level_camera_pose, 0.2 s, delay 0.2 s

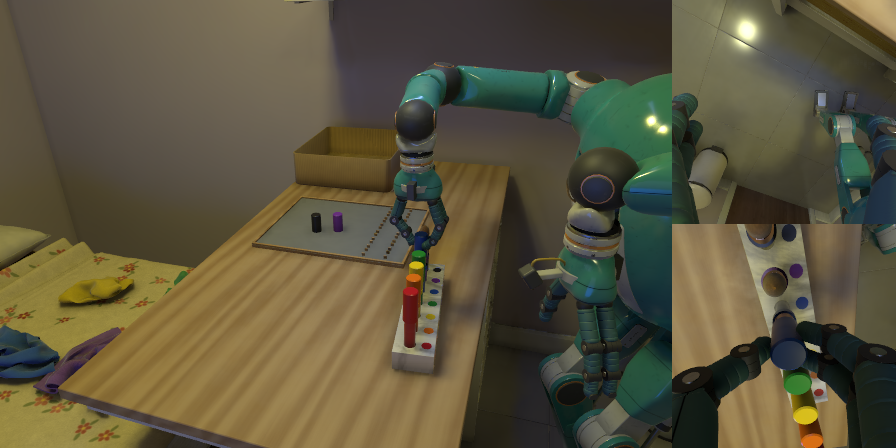R 141 473 892, 6 100 0, 91 -5 -41, 15, tips 0 -16 145, 12 17 147, -12 15 146. L 290 456 544, 0 100 0, -8 0 100, 126, tips 0 75 145, 12 -74 147, -12 -74 147. Camera 1411, -2 44 90, 100 4 0
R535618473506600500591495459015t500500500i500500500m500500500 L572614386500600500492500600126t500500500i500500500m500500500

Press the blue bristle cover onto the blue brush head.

R535625473505600500591495459000t500529484i500473487m500477489
